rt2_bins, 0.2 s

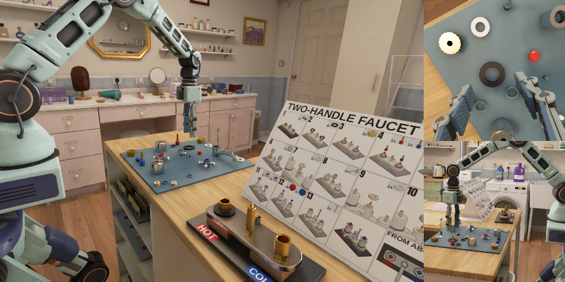R 572 156 90, 0 -1 -100, -17 -99 1, 63. Base. Camera 90 -685 362, 55 77 -31, 82 -57 3

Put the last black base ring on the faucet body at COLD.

0 129 130 127 128 128 128 139 128 128 128
